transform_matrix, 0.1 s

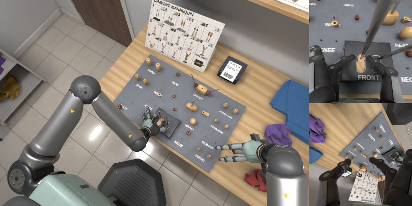R 587 -349 266, 17 21 -96, -76 65 0, 45, tips 0 -33 145, 23 103 129, 0 30 147, -23 103 129. L 532 21 49, 68 -2 -73, -3 -100 0, 27, tips 0 24 145, 23 -96 135, 0 -21 147, -23 -99 132. Base. Camera 361 -158 1049, 22 25 -94, 55 -83 -9
right matrix: -0.623 -0.764 0.171 0.587 -0.734 0.646 0.209 -0.349 -0.270 0.005 -0.963 0.266; gripper: 0.045; thumb: 0.000 -0.033 0.145; index: 0.023 0.103 0.129; middle: 0.000 0.030 0.147; ring: -0.023 0.103 0.129
left matrix: 0.734 -0.033 0.678 0.532 -0.027 -0.999 -0.020 0.021 0.678 -0.004 -0.735 0.049; gripper: 0.027; thumb: 0.000 0.024 0.145; index: 0.023 -0.096 0.135; middle: 0.000 -0.021 0.147; ring: -0.023 -0.099 0.132
base: 0.000 0.000 0.000

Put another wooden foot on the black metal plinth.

right matrix: -0.623 -0.764 0.171 0.587 -0.735 0.646 0.208 -0.349 -0.269 0.004 -0.963 0.266; index: 0.023 0.103 0.130; ring: -0.023 0.103 0.130
left index: 0.023 -0.099 0.132; ring: -0.023 -0.102 0.129
